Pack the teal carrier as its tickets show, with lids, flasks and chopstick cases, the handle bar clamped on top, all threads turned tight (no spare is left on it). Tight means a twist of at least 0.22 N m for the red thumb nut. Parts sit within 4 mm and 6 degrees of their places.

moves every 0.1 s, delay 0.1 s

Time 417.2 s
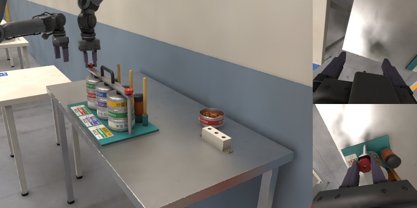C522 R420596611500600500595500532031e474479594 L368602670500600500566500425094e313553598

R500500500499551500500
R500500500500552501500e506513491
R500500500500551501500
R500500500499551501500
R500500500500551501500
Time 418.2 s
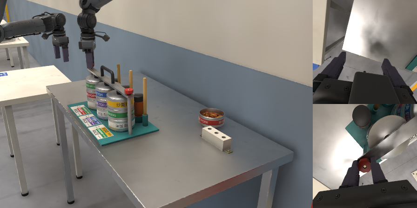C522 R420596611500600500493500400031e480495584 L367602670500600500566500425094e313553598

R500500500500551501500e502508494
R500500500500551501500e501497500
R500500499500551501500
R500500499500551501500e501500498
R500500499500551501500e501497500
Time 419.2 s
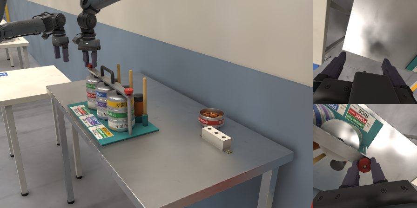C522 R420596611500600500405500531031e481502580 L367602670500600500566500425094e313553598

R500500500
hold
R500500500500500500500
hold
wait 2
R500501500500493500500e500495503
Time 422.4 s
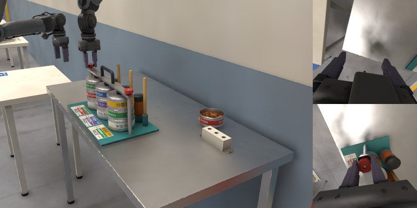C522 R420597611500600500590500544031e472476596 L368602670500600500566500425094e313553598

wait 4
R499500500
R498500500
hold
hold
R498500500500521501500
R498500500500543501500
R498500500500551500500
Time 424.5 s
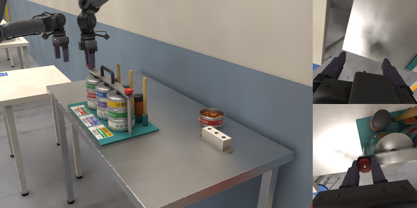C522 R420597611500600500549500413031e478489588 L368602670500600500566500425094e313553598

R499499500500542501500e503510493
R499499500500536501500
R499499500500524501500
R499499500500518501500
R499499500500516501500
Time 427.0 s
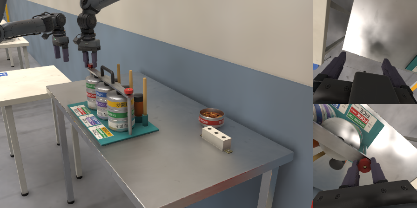C522 R420597612500600500404500528031e481501581 L368602670500600500566500425094e313553598

hold
hold
R501500500
hold
hold
hold
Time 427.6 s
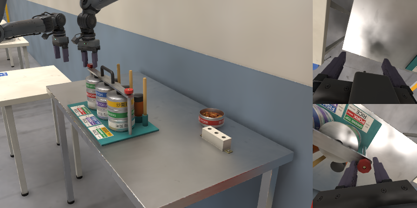C522 R419596611499600500405499532041e481500582 L367602670500600500566500425094e312553598

hold
hold
R501500499
hold
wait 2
R500500501500493500500
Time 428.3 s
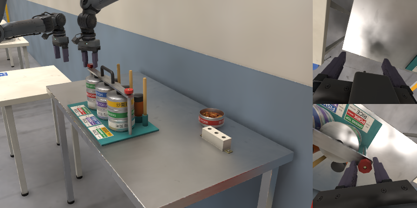C522 R420597611499600500405499532041e481500581 L367602670500600500566500425094e313553598

R500501500500484500500
R500500500500470500500
R500500500500458500500e499488507
R500500500500453500500
R500500500500451500500
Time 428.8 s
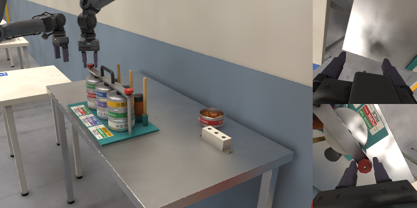C522 R420597611499600500404499470041e480495584 L367602670500600500566500425094e312553598

R500500500500451500500e497487508
R500500501501451500500
R500500500501451500500e496484509
R500500499500450500500
R500499500500451500500
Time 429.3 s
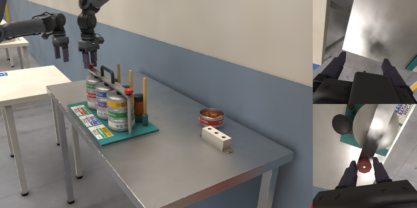C522 R420597611500600500460500408041e479489588 L367602670500600500566500425094e312553598

R500499500500451500500
R500500500500451500500e493483510
R500500500500451500500
R500500501501451500500
R500500500501451500500
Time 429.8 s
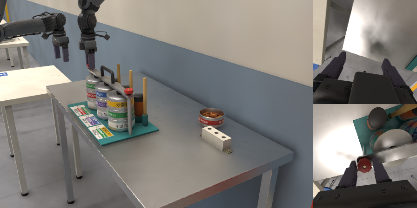C522 R420597611500600500551500414041e475481593 L367602670500600500566500425094e312553598

R500500500500451500500e496492505
R500500500500451500500e498495503
R500500500500451500500e501499500
R500500500500451500500e500500500
R500500500500451500500e502501499
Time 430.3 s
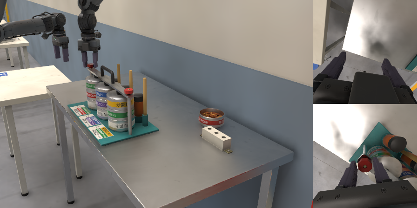C522 R420597611499600500600501491041e473477595 L367602670500600500566500425094e312553598

R500500500500454500460e501502499
R500500500501471500500
R500500500500490500500
R500499500500498500500
R500500500
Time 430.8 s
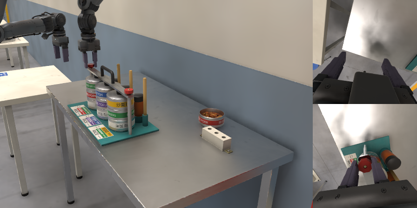C522 R420597611500600500590500544031e473477595 L367602670500600500566500425094e312554598

hold
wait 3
R499500500500522500500
R499500500500544500500
R499500500500551501500
R499500500500551501500
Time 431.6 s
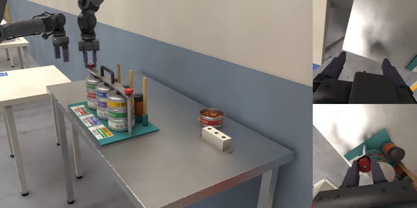C522 R420597611500600500600500504031e475481593 L367602670500600500566500425094e312554598

R499500500500551500500e506513492
R500500500500551500500
R500500500500551501500
R500500500500551501500
R500500500500551501500e504514491
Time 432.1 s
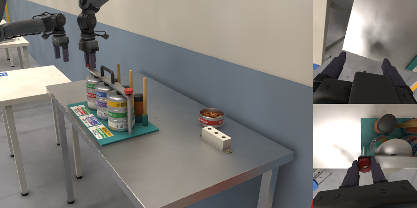C522 R420597611500600500550500414031e479491587 L367602670500600500566500425094e313553598

R500500500500551501500
R500500499500551501500
R500500499499551501500e503513491
R500499499499551501500
R500499499500551501500
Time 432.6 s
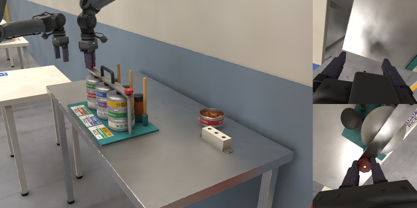C522 R420597611500600500456500410031e481498582 L367602670500600500566500425094e312553598

R500499499499551501500e501503497
R500499499499551501500e500496502
R500499499499551501500
R500499499499551501500e501499499
R500499499499550501500e501495501
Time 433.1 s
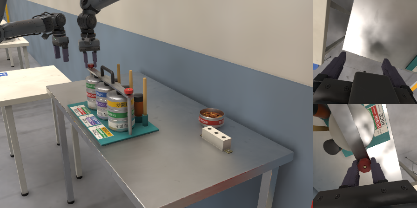C522 R420597612500600500403500477031e481500581 L367602670500600500566500425094e312553598

R499499498500546501510
R499499498500529501500
R499499499499510501500
R499499499499502501500
hold
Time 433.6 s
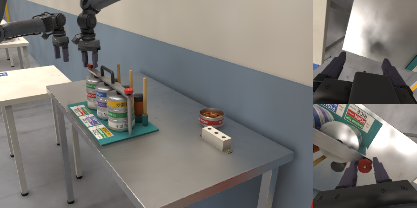C522 R420597611500600500405500532041e481501581 L367602670500600500566500425094e312553598

hold
hold
hold
R500501500501493500500
R500501500501484500500
R500500500500471500500
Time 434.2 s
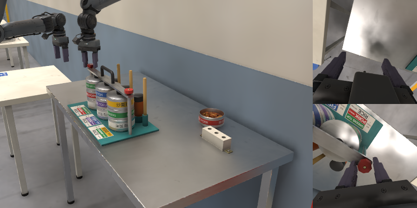C522 R420597611499600500403499524041e481501581 L367602670500600500566500425094e312553598

R500500500500458500500e499486508
R500500500500452500500
R501500500500451500500
R500500499500451500500
R500500500501452500500e497486508
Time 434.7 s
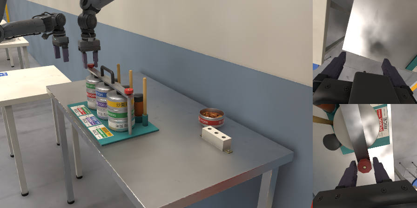C522 R420597611499600500417499445041e480495584 L367602670500600500566500425094e312553598

R500500500501452500500
R500499500500451500500
R500500500500451500500e495486509
R500500500500452500500
R500500500500452500500
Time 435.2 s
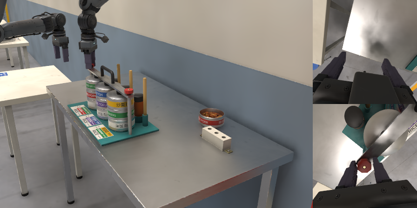C522 R420597611499600500504500400041e478486590 L367602670500600500566500425094e312553598

R500500500501451500500e493485509
R500500500501451500500
R500499500500451500500
R500500500500452500500
R500500500500455500460e498495503
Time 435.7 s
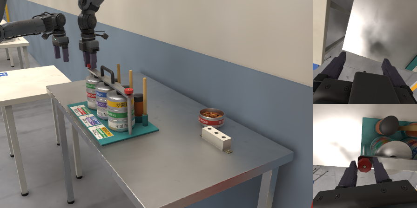C522 R420597611499600500578500437041e475480594 L367602670500600500566500425094e312553598

R500500500500471500500
R500500500500490500500
R500500500500498500500
hold
hold
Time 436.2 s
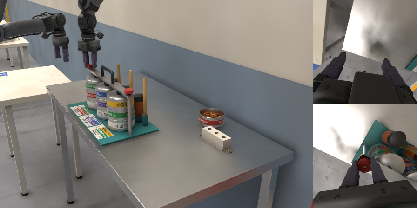C522 R420597611499600500595500468031e474478594 L367602670500600500566500425094e312553598

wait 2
R500500500500522500500
R500500500500544500500
R500500500500551500500
R500500500500551500500
R500500500500551500500
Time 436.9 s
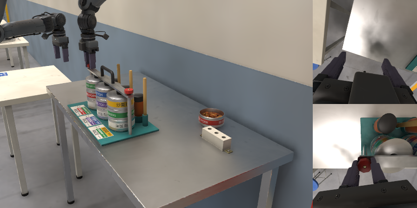C522 R420597611500600500558500419031e476484591 L367602670500600500566500425094e312553598

R500499500500551500500e506513491
R500499500500550500500
R501499499500550500500
R501499499500551501500e504512491
R501499499500549501500
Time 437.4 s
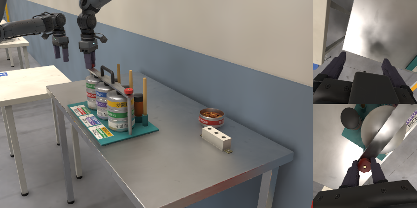C522 R420597611500600500465500406031e479493586 L367602670500600500566500425094e313553598

R500499499499536500500
R500499498499524500500
R500499498499518501500
R500499498499516501500
R500499498499516500500
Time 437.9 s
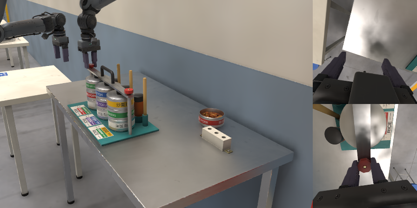C522 R420597612500600500420500440031e480497583 L367602670500600500566500425094e312553598

R500499498499519501500
R500499498499531501500e502505495
R500499498499544501500
R500499498499549501500e501506495
R500499498500546501510e501496500
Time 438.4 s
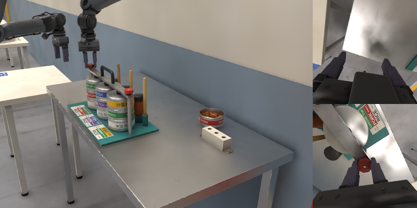C522 R420597612500600500400500497031e481501581 L367602670500600500566500425094e312553598

R499499498500529501500
R499499498499510501500
hold
R499499498500500501500
hold
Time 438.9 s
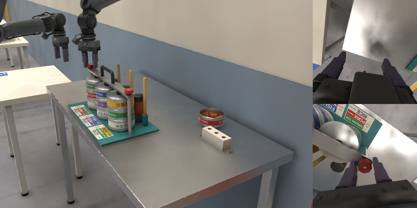C522 R420597611500600500405500532041e481501581 L367602670500600500566500425094e313553598

hold
hold
hold
R500500500500493500500
R500500500500484500500
R500500500500470500500e498490507
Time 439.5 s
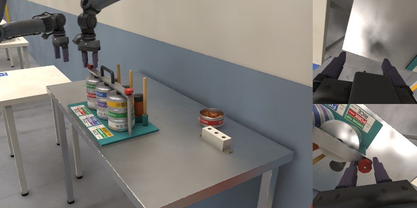C522 R420597611499600500402499521041e481500581 L367602670500600500566500425094e312553598

R500500500500458500500
R500500500500453500500
R500500500500451500500e497488508
R500500500501451500500
R500500501501452500500e497484509
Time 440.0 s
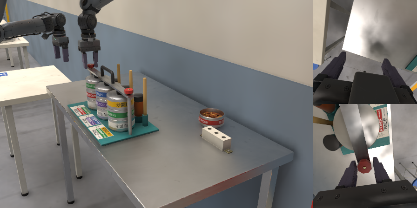C522 R420597611499600500417499445041e480495585 L367602670500600500566500425094e312553598

R500500500500451500500
R500500500500451500500
R500500500500451500500
R500500500500451500500e494484510
R500500500501452500500
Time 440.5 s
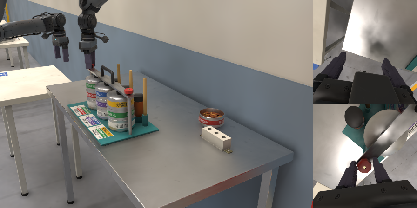C522 R420597611499600500495500400041e478487589 L367602670500600500566500425094e312553598

R500499500501452500500
R500499500500451500500
R500500500500451500500e491484510
R500500500501451500500e495491505
R500500500500455500460e499498501 Le500500500
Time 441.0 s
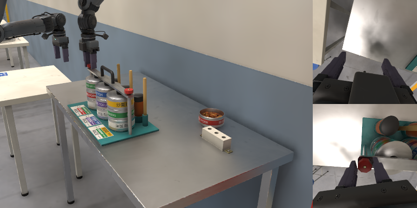C522 R420597611500600500578500437041e474479594 L367602670500600500566500425094e312553598

R500500500500472500500
R500500501500490500500
R500501499500498500500
hold
hold
hold
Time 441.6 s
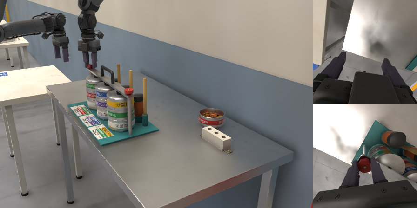C522 R420597611500600500595500468031e473478595 L367602670500600500566500425094e312553598

hold
R499500499500522500500
R499500499500544500500
R499500499500550500500
R499500499500551501500e508514490
R499500499500552501500
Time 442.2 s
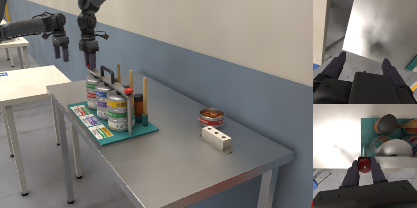C522 R420597611500600500559500419031e476483592 L367602670500600500566500425094e313553598

R499500499500552501500
R499500499500552501500
R499500499500551501500e506513490
R499500499500551501500
R499500499500552501500
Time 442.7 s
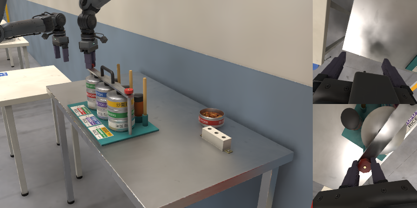C522 R420597611500600500466500406031e479491587 L367602670500600500566500425094e313553598

R499500499499552501500e503514491
R499500499499551501500
R499499499500551501500
R499499499500552501500e503512491
R499499499500551501500
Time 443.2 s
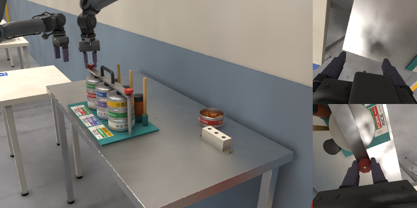C522 R420597611500600500401500486031e480500582 L367602670500600500566500425094e312553598

R499499499500547501510
R499499499500530501500
R499499499500511501500
hold
R500500500500501501500
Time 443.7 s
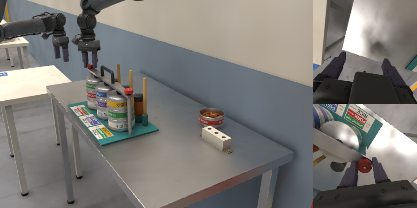C522 R420597611500600500405500531041e480504580 L367602670500600500566500425094e312553598

hold
R500500500
hold
hold
R500500500500493500500
R500500500500484500500
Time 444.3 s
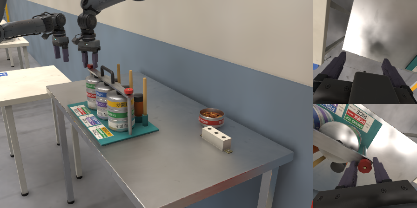C522 R420597611499600500405499531041e481504579 L367602670500600500566500425094e312553598

R500500500500470500500e500490506
R500500500500458500500
R500499501501453500500
R500500500501451500500e499487507
R500500500500451500500
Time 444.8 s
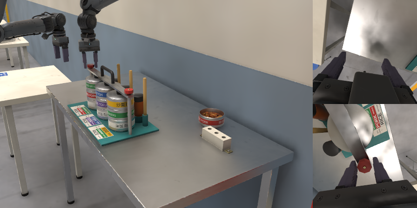C522 R420597611499600500408500462041e481499582 L367602670500600500566500425094e312553598

R501500500500452500500
R500500500500451500500e498486508
R500500500500451500500
R500500500500452500500
R500500500500452500500e496485509
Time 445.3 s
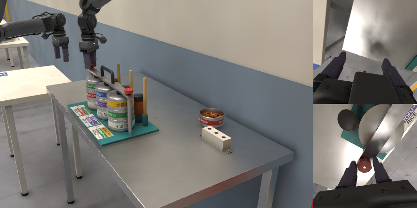C522 R420597611499600500477500403041e479492586 L367602670500600500566500425094e312553598

R500499501501451500500
R500499500501451500500
R500500499500452500500e494485509
R500500500500452500500
R500500500500451500500
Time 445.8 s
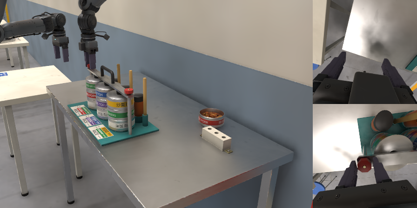C522 R420597611500600500565500424041e477484591 L367602670500600500566500425094e312553598

R500500499500454500460
R500500500501471500500e495489506
R500500500500490500500
hold
hold
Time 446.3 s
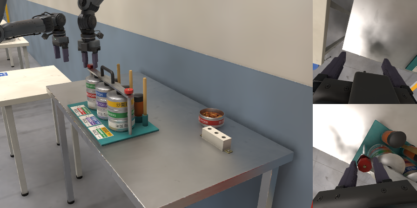C522 R420597611500600500595500468041e473478595 L367602670500600500566500425094e312553598

hold
hold
hold
hold
hold
R500500500500522500500
